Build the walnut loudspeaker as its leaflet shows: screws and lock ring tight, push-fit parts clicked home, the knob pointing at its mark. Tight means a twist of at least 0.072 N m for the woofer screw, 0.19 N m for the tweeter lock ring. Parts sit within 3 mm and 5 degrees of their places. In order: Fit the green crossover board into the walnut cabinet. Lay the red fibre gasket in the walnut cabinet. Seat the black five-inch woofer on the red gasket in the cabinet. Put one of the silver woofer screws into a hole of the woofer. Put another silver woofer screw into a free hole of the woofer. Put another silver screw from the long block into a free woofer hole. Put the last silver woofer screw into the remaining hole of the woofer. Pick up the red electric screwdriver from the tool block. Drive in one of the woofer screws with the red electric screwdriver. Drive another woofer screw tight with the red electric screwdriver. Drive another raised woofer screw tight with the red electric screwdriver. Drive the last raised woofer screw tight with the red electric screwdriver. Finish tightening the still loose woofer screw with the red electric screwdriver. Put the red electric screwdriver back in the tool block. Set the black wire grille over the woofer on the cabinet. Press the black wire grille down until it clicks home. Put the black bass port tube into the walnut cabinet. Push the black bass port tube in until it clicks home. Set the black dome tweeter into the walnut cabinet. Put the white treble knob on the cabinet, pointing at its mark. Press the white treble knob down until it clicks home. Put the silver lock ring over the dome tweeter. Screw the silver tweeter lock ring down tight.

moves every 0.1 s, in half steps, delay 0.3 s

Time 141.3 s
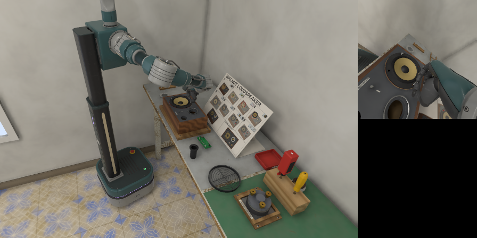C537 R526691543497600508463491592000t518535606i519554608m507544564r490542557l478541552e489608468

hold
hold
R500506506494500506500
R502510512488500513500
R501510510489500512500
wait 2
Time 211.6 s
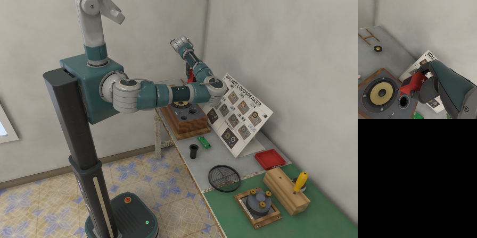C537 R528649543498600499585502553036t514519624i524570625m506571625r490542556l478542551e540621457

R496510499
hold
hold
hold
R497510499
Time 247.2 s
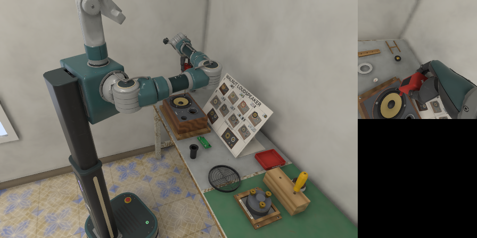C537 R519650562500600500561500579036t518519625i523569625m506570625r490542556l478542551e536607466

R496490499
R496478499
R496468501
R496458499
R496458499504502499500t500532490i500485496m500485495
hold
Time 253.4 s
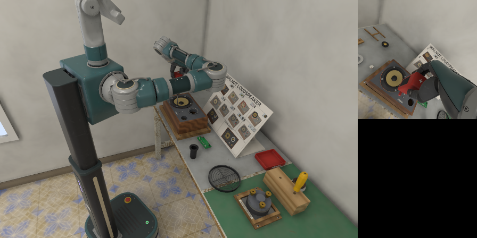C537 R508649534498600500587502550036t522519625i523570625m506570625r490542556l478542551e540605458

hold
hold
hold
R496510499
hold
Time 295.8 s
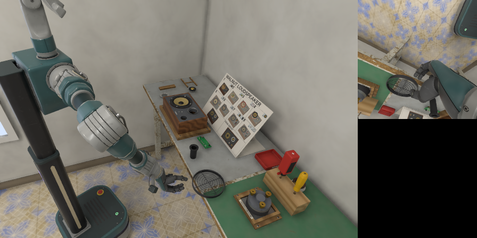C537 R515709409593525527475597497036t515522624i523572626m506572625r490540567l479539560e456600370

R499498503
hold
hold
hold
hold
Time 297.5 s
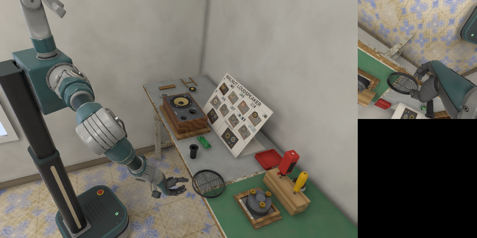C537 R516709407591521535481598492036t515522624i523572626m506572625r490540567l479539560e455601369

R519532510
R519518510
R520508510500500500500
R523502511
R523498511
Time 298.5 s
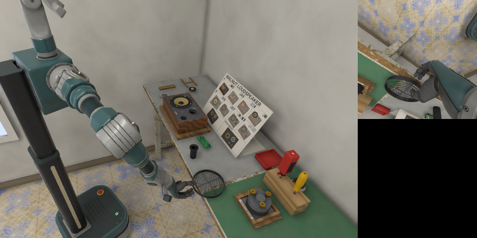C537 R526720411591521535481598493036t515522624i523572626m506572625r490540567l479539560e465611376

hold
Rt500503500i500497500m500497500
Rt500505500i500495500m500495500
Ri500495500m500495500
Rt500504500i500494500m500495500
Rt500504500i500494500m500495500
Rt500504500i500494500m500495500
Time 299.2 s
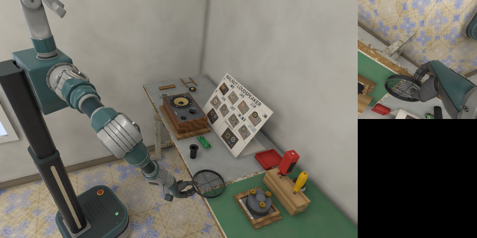C537 R527720411591521535481598493029t515525624i523569626m506569625r490540567l479539560e465611376

Rt500504500i500494500m500495500
Rt500504500i500494500m500495500
Rt500504500i500500499m500495500
Rt500504500m500495500
Rt499500500i500500499m500499500
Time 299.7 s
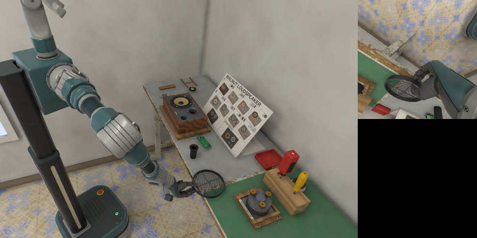C537 R527720411591521535481598493016t515530624i524561626m506562625r490540567l479539560e465611376

Rt500508498i500493499m500496498r500500499l500500499
Rt501515495i499489498m500492496r500500497l500500497
Rt502521492i498488497m499489495l501500497
Rm499490495r500500497
Rt502521492i498488496m499489495r500500497l501501497
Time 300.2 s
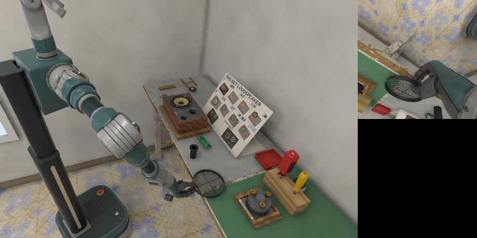C537 R527720411591521535481598492011t515533625i524559625m506559626r490540566l479539559e465611376

hold
Rt502519493r500500497
Ri497488495r500500497l500500498
hold
R496490501r500501497l500500498
R496474499
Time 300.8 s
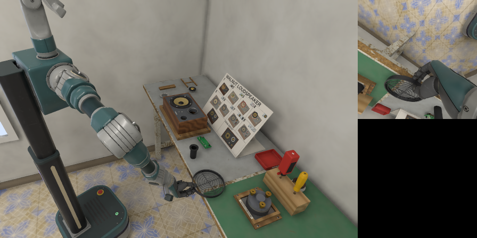C537 R527720411591521535481598493008t515535624i525558626m506558626r490540561l479540555e465611376

R493460498
R493452498t503520493r500501499l500501499
R494452500
R494452500
R493454498t502514495i498488496r499501499l500501499e473474484
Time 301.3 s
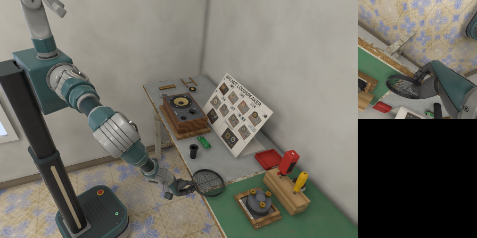C537 R527716411591521535481598493007t515535624i524557625m506557625r490541557l479540552e462608374

R494454500e471470483
R494454500
R494454500t502516494m500493497r500501499
R496464499
R498480501
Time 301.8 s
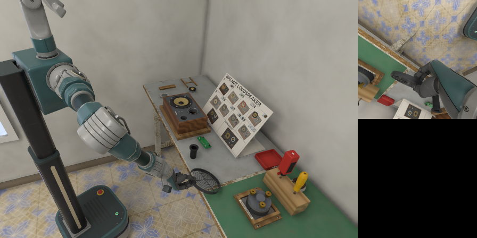C537 R525704411591521536481598493000t516539623i523552624m506553624r490542556l478542551e455600370

hold
R499498503
hold
hold
hold
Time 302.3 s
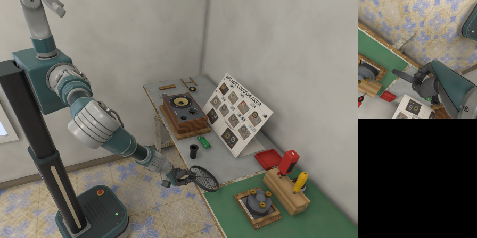C537 R525697410591521536480598492000t516539623i524552624m507553624r490543556l478542551e452595369

hold
R498480513
R496460525
R492442537
R491432541
R491428548
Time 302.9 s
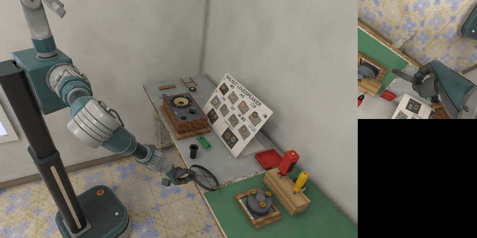C537 R525695412591521536481598493000t516539623i524552624m507553624r490543556l478542551e452594369

R491428552502502499500
R490436561
R490444567
R488458574
R486468581
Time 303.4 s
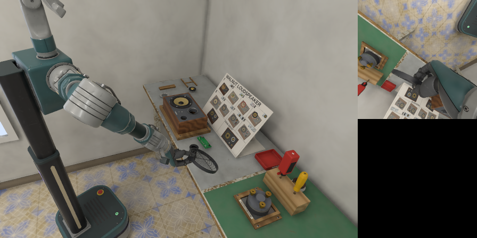C537 R523679423591521535480598493000t516539623i524552624m507553624r490543556l478542551e451581373

R486480586
R487490588499500498500e543542512
R485496588e544562505
R485498588e544580504
R484498586
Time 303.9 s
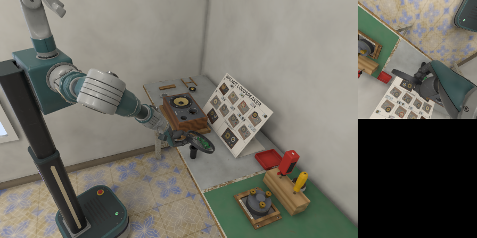C537 R520670443591521535480598493000t516539623i524552624m507553624r490543556l478542551e457577379

R482498587502502499500
R482498587
R484498586
R484498586
R485498588
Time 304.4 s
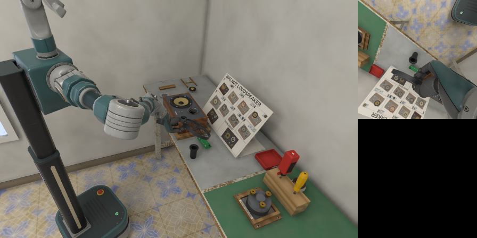C537 R517670465592521534480598493000t516539623i524552624m507553624r490543556l478542551e468599380

R483498589m499494498
R483500589
R483500589
R482498587500502500500
R482498587
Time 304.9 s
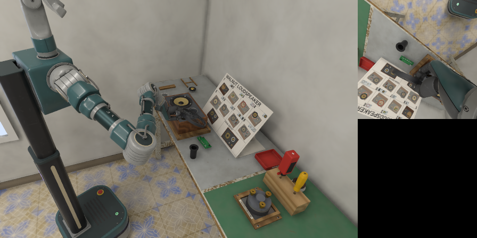C537 R514670486592521534480598493000t516539623i524552624m507553624r490543556l478542551e474639394

R482498587
R482498587
R481496585499500498500
R483498584
R484498586
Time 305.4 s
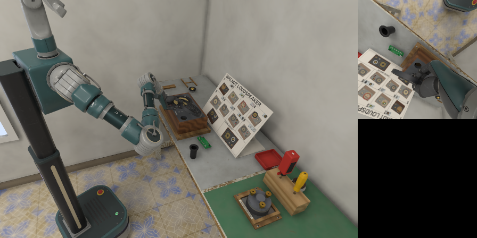C537 R510670509592521533480598493000t516539623i524552624m507553624r490543556l478542551e477657420

R484498586
R482498587
R481498585
R482498581
R484498569500500500500
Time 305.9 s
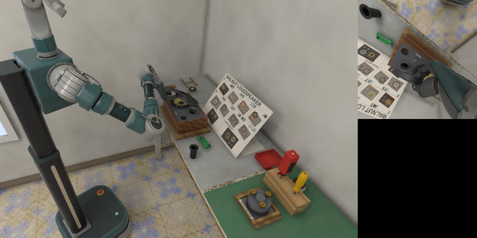C537 R507670530592521533480598493000t516539623i524552624m507553624r490543556l478542551e477661444

R488498555
R492496532
hold
hold
hold
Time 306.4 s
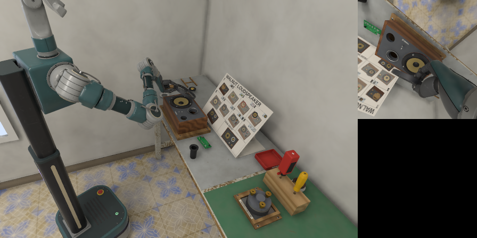C537 R504670548592521532480598493000t516539623i524552624m507553624r490543556l478542551e474660462

hold
R496500501
hold
hold
hold
hold
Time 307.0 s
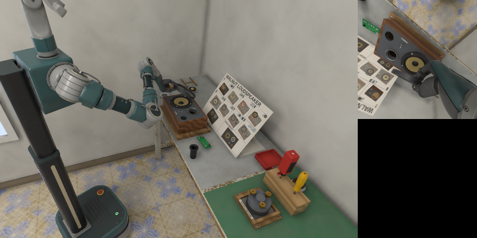C537 R504670549592521532480598493000t516539623i524552624m507553624r490543556l478542551e474660464

hold
hold
hold
R497498497
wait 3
R497512499
R497524497
R497528497e490516491
R497520497
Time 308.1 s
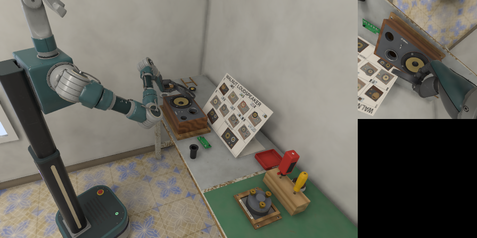C537 R504670548592521532480598493000t516539623i524552624m507553624r490543556l478542551e474660463

R493518498
R493516498
R490518497
R488518496
R485518495
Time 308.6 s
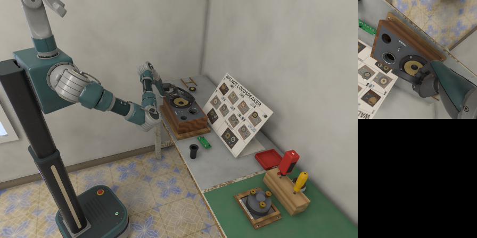C537 R504676548592521532480598493000t516539623i524552624m507553624r490543556l478542551e472663462

R487516494
R490510495
hold
hold
R498500501
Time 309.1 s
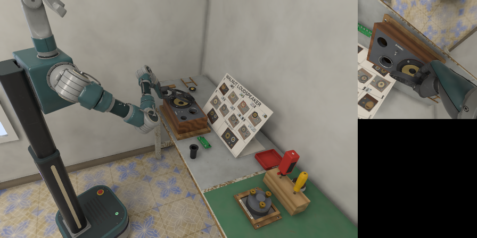C537 R502681547592521533481598493000t516539623i524552624m507552624r490543556l478542551e471665460

hold
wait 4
R500498494497492510500t500508497i499496498m499498499
R502498489492486520500t501500500i500499500m500499500
R503500484490484525500t500499500i500501500m500501500
R502502487490486525500t500499500i500501500m501502500
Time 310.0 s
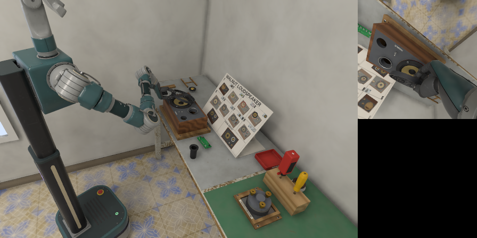C537 R501681547592521533480598493000t516539623i524552624m507552624r490543556l478542551e471665460

R497506492489490523500t500499500i500501500m500503500
R495510498489496523500t500498500i500502500m500503500
R494514500488500521500t500491500i501510499m500511500r500500503l500499503
R493514498488500521500t500483500i501518499m500516501r500499503
R493510498491500516500t499485500i499520499m500515501r500498507l501498506
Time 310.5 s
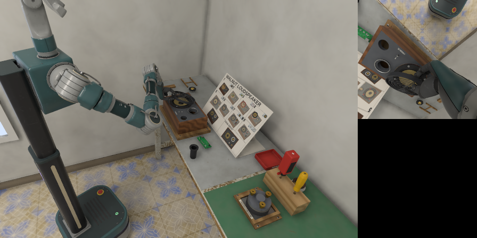C537 R502683544581542540462591482004t516536624i524556625m507555624r490543556l478542551e474663456

R492508496494500513500t499493501i499516500r500499504l501499503
R492510496495500510500i498507500
R490510495495500510500i499498501r500500502l500500502
R490508495495500510500t500501500i500494501
R486504496495500510500r500500502
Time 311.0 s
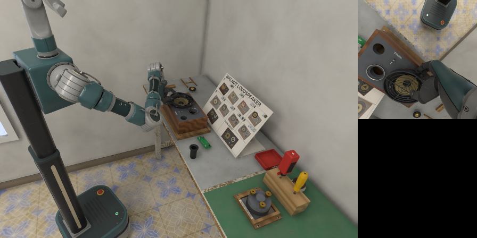C537 R500687543574557536449582475040t515520624i524578624m507572626r490541562l479540556e474662459

R485502495496500508500r500500502l500500502
R483502493498500505500m499501500r500500502
R480500490i500499500
R479498488r500499501
R485498493
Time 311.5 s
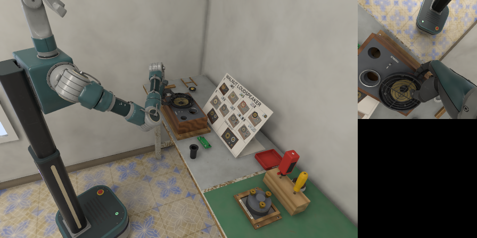C537 R498689542569564534442577472036t515522625i524573625m507572625r490541564l478540558e473663460

Rm501499500
R496500501
hold
hold
hold
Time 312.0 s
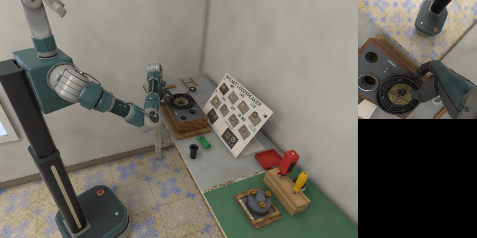C537 R495689540569564534442577472036t515522625i524572625m506573625r490540566l478540559e473664459

R493480498
R490462495
R490456497499508503500e515478512
R494466500498516505500e517472517
R502476506497526510500e519464523
R505482509498532511500e521460522
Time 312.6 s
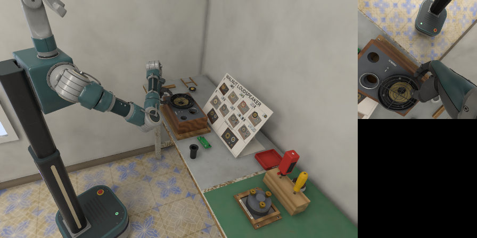C537 R494685540569564534442577472036t515522625i524572625m507572625r490540566l478540559e473663460

R508484510498536513500e523454522
R507486508498538513500e522454520
R509486507498538513500e519454519
R507486508498536513500e519452517
R510486509498536513500e517452517
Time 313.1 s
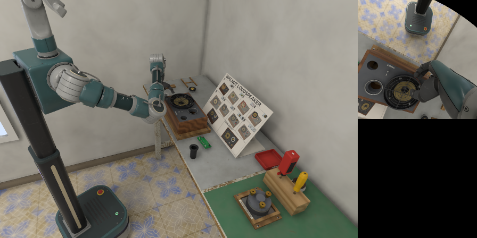C537 R495680541568571515430570487036t515522625i524572625m507572625r490540566l478540559e478654465

R509488507498538513500e514456516
R509490507500538513500e507470514
R509490507505536513500
R509492507507536513500
R511492507507536513500
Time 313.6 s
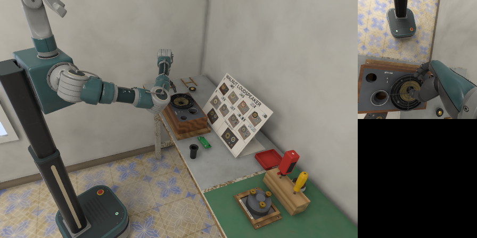C537 R498677542561579492422561511036t515522625i524572625m507572625r490540566l478540559e482642469

R511492507506536511500
R511492507506538511500
R509492507507538513500
R511494507507536513500
R510494505506536511500
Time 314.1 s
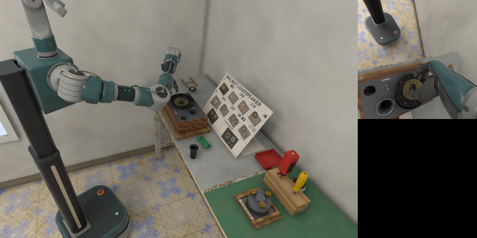C537 R501675543547586478424551539036t515522625i524572625m507572625r490540566l478540559e482640471

R510496505508536510500
R510498505510538509500
R510500505511538507500
R510500503511538507500
R510500503513536506500
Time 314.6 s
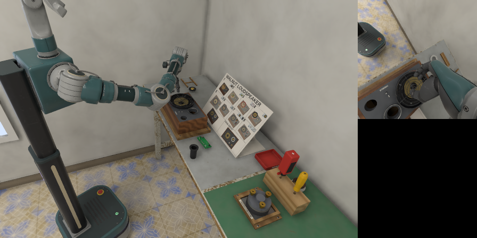C537 R503675545529591472436540565036t515522625i524572625m507572625r490540566l478540559e482641472

R510500503513536506500
R510502503513536506500
R510502505513538506500
R510504503512538504500
R510506503512536504500
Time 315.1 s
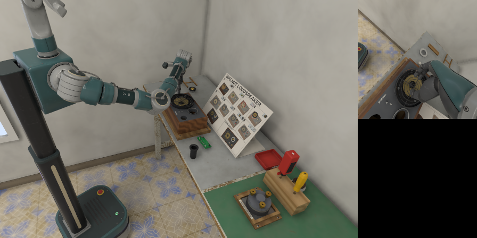C537 R506675546514596474459529587036t515522625i524572625m507572625r490540566l478540559e482644468

R509508501511536502500
R510510503513538500500
R508512504515538499500
R508514504515536499500
R507514502514536497500
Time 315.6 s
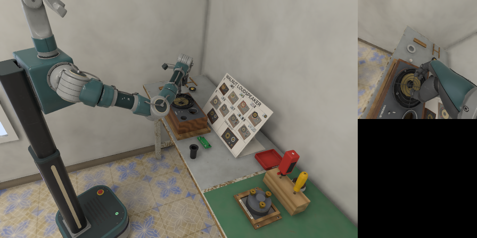C537 R509677547503598482489518598036t515522625i524572625m507572625r490540566l478540559e482649462

R507516502514538497500
R507514502514538497500e483532483
R507516502512536498500
R506514504512534498500
R503510503508522499500
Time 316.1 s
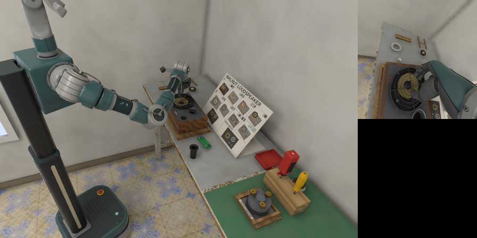C537 R512681548500600494522505597036t515522625i524572625m507572625r490540566l478540559e479656456

R500502500504510499500
hold
hold
R496500499
hold
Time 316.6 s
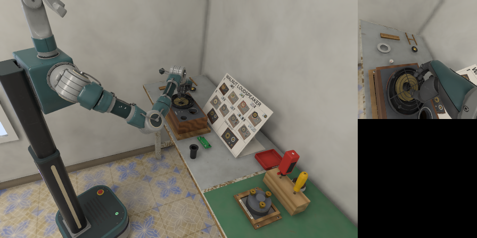C537 R513683549501600501541498591036t515522625i524572625m507572625r490540566l478540559e476661453

hold
hold
R496500499
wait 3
Rt500498500i500503500m500501500
Rt500485501i500518499m500511500r500499505l501499501
Rt499465497i499535494m499526498r498509529l501498514
Rt500452488i498549484m498542491r496544548l497520541
Rt499458483i497536486m497545485r493581536l492562540
Rt499474485i498524487r498581510l489585510
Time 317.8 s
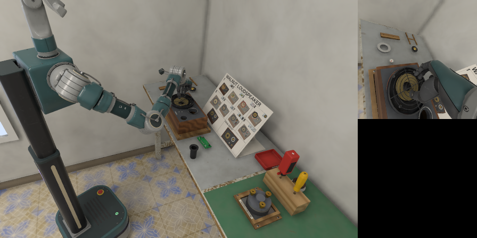C537 R513683549501600501541499591051t515514625i524582625m507578626r490539569l479539560e476661453

Rt501489491m499517491l491566487
Rt501496495m500507495r503520491l498531479
Rr502506496l501509490
R498506501
R497522499
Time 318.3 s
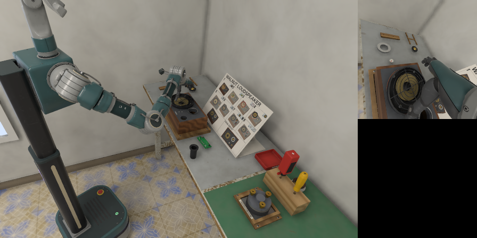C537 R513683549501600501541499591096t514465608i521629608m504628610r486627607l468620590e476661453

R497538499
R495542498
R496538499
R496532499
R497528499
